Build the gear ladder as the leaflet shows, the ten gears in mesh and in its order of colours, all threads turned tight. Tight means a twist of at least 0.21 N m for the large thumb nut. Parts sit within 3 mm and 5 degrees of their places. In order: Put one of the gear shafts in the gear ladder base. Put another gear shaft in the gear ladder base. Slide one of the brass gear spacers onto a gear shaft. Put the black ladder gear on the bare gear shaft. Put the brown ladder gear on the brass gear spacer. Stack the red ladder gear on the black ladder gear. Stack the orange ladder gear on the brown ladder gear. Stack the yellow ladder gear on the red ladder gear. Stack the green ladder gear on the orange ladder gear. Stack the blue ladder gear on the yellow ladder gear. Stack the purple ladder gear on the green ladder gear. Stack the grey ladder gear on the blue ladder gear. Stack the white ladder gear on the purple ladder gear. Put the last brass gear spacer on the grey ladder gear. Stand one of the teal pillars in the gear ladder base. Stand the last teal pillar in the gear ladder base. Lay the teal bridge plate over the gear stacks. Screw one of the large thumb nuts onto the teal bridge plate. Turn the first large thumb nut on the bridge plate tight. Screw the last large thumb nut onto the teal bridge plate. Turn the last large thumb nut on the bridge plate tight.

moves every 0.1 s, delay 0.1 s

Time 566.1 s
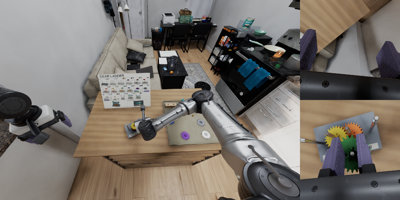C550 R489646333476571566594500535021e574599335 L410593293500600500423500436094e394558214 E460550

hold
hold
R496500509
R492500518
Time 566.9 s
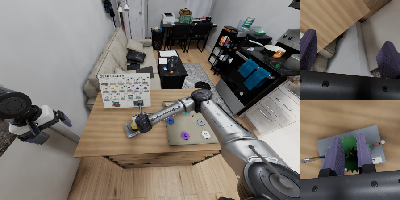C550 R485647343476571566594500535021e573598336 L410593293500600500423500436094e394558214 E460550

R499507501
R500506499
hold
hold
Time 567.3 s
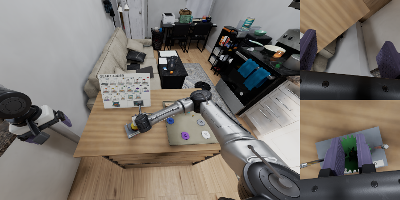C550 R484649343475571566594500535021e572599335 L410593293500600500423500436094e394558214 E460550

hold
R500508500
R500516500501501500500
R500523500e497509497
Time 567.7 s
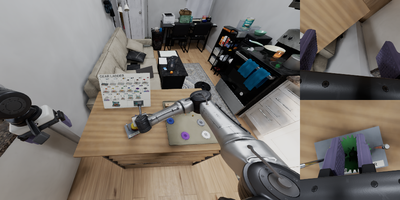C550 R484652343476571566594500535021e572600335 L410593293500600500423500436094e394558214 E460550

R500524500e497508497
R500520500
R500514500
R500510500
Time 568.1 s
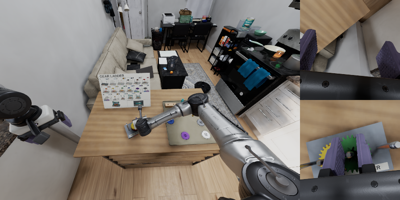C550 R484661344476570567594500534021e571604334 L410593293500600500423500436094e394558214 E460550

R500507500
R500504500
hold
hold
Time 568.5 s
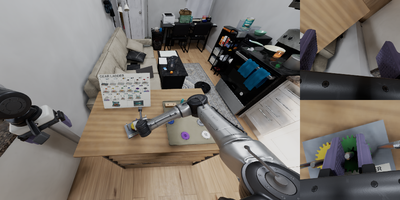C550 R484663344476570567594500534021e570605333 L410593293500600500423500436094e394558214 E460550

hold
R500500500500500500510
hold
hold
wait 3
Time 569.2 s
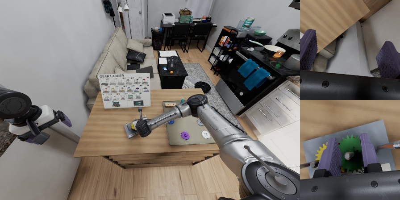C550 R484663344476570567594500534031e570605333 L410593293500600500423500436094e394558214 E460550

R501496497
R504490491
R507484486
R510480482
R514482485500499500519
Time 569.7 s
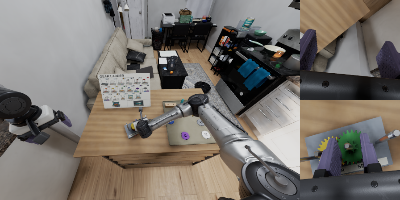C550 R486659340476570567594500534031e572604334 L410593293500600500423500436094e394558214 E460550

R520490492
R530500502500499500500
R540509509
R547513514500498500500
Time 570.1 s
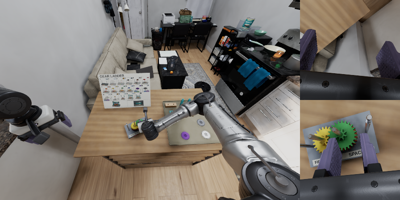C550 R495655336475570567594500535035e580602334 L410593293500600500423500436094e394558214 E460550

R548514516
R548514516500498500500
R547514516500498500500
R548514516500498500500
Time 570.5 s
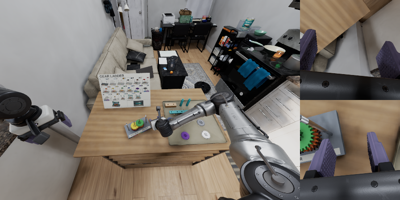C550 R515661343473570566593500538050e601597330 L410593293500600500423500436094e394558214 E460550

R548515516499498500500
R545514515499498500500
R541512513
R533509511500499500500
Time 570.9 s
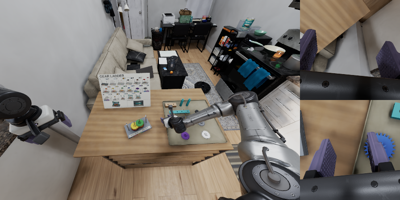C550 R534666349471571564591500540050e618590323 L410593293500600500423500436094e394558214 E460550

R522507507
R512504504
hold
hold
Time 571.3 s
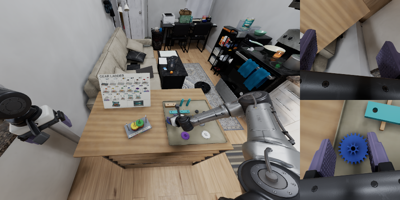C550 R546670353470571564591501542050e624587320 L410593293500600500423500436094e394558214 E460550

hold
hold
R499499502500502500481
R498499504501505500500
R497501505501507499500
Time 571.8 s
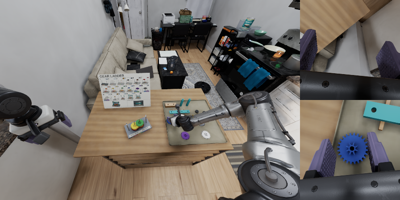C550 R547670353471571564591501541050e624587320 L410593293500600500423500436094e394558214 E460550

R497503504500508499500e490503507
R498510504
R499517502500502500500
R501517500
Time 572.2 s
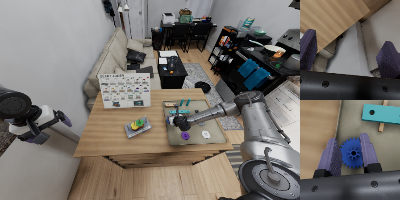C550 R545672355478571567595500532031e620589322 L410593293500600500423500436094e394558214 E460550

R501512499
R500506500
hold
hold
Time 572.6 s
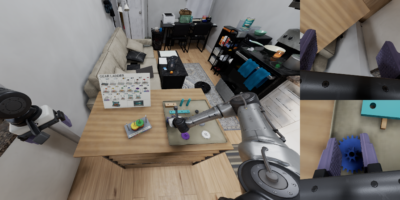C550 R546677355478571567595500531031e618592323 L410593293500600500423500436094e394558214 E460550

R500499500500500500469
hold
R500500500
hold
hold
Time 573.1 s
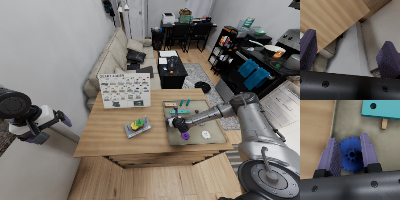C550 R545677355478571567595500531030e618592323 L410593293500600500423500436094e394558214 E460550

hold
R500498500
R500490500
R500482500
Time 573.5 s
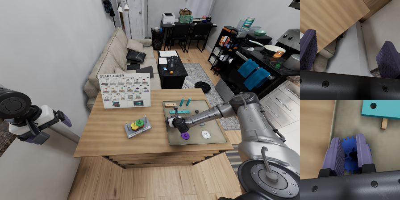C550 R545677355478571567595500531021e618592323 L410593293500600500423500436094e394558214 E460550

R499479500
R494480498
R480481492
R466480486500499500500
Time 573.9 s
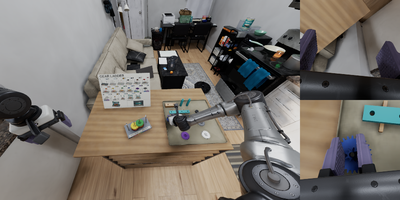C550 R545670355478571567595499531021e620588322 L410593293500600500423500436094e394558214 E460550

R456482482
R452483480500499500500
R450483479e459514516
R450484479500499500500e456513515
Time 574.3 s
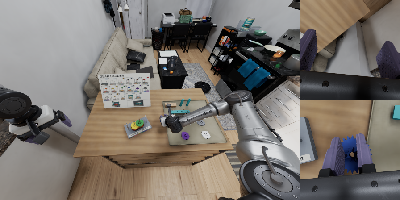C550 R527661347477571567595500532021e610592327 L410593293500600500423500436094e394558214 E460550

R450484480e454513513
R451484480500499500500e452511511
R451484479e451510509
R451484479500499501500e449508506
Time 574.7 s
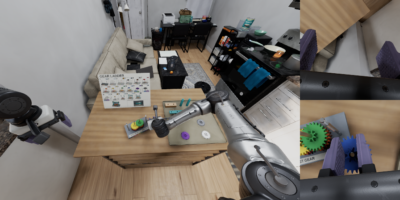C550 R505654338477571567594499534021e590598333 L410593293500600500423500436094e394558214 E460550

R454486481500499501500
R459487483500499500500
R470490487
R482494493500499500500
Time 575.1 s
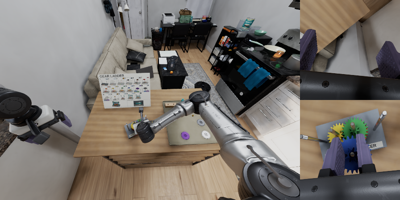C550 R487648331475571566594500535021e569601335 L410593293500600500423500436094e394558214 E460550

R493498497
hold
R500500500
hold
R500500501
R496500509
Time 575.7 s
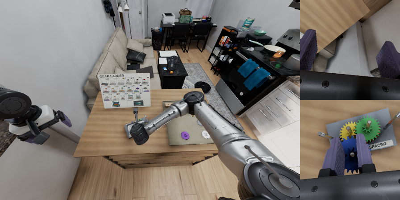C550 R480646328475571566593500536021e564601335 L410593293500600500423500436094e394558214 E460550

R492500518
R489500524
R488502525
R492505517
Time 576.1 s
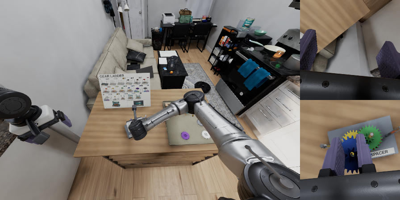C550 R478646333475571566593500536021e563600335 L410593293500600500423500436094e394558214 E460550

R497507506
R500507500500501500500
R500506500
hold
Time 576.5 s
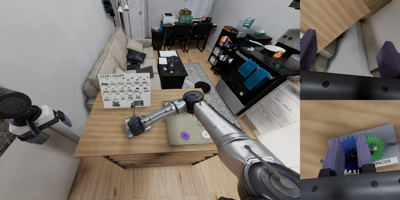C550 R475648339475571566594500535021e562601335 L410593293500600500423500436094e394558214 E460550

R500501500
hold
hold
R500506500
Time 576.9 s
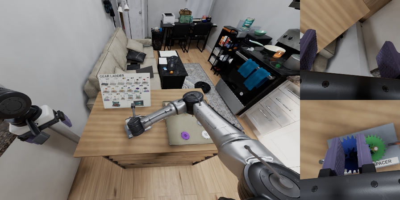C550 R475649339476571566594500535021e562601335 L410593293500600500423500436094e394558214 E460550

R499513500
R500520499
R500521499500499500500
R500517500
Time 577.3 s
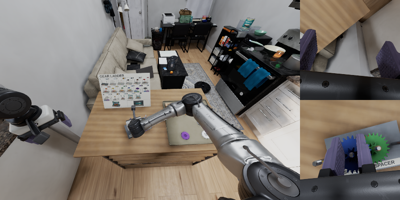C550 R475656339476571566594500535021e562603334 L410593293500600500423500436094e394558214 E460550

R500512500
R500508500
R500506500
hold
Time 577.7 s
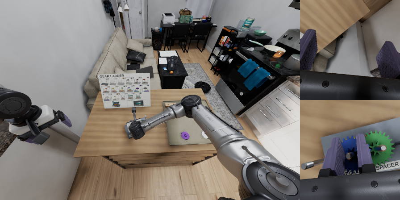C550 R475660339475571566593500535021e562606333 L410593293500600500423500436094e394558214 E460550

hold
hold
R500500500500500500510
hold
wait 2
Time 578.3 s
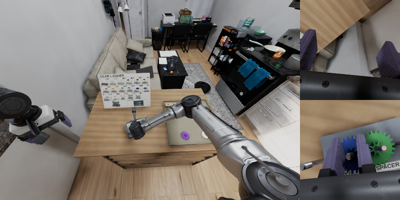C550 R475661339475571566593500536022e562607332 L410593293500600500423500436094e394558214 E460550

hold
hold
R502497497
R505490491
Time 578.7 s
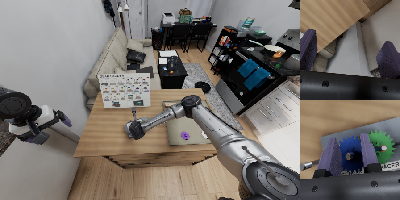C550 R475661339475571566593500536031e562607332 L410593293500600500423500436094e394558214 E460550

R508483485
R509479482
R516482483500500500519
R526491486
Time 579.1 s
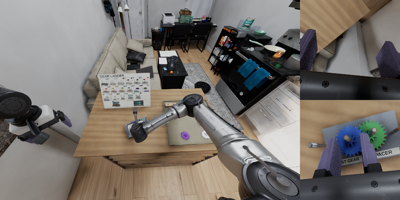C550 R478655333475571566593500536031e564605333 L410593293500600500423500436094e394558214 E460550

R539501491
R548507494500499500500
R552511496
R553512497500499500500e549491495
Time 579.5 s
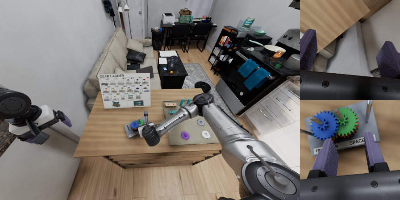C550 R494654329474571566593500536043e577604333 L410593293500600500423500436094e394558214 E460550

R553512496500499500500
R553511496500499500500
R553512496500499500500
R553512497500499500500
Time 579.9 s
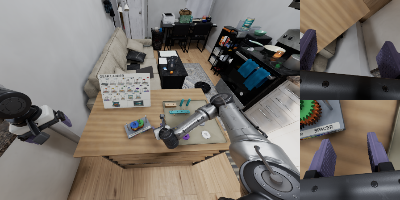C550 R520659326473571566593500538050e599600330 L410593293500600500423500436094e394558214 E460550

R553512497500499500500
R553511496500499500500
R553511496500499500500
R553511497500499500500
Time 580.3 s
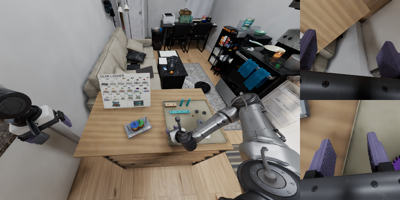C550 R540664325472570565592500539050e620592322 L410593293500600500423500436094e394558214 E460550

R551511497500499500500
R547511497500499500500
R538509497500499500500
R526506498
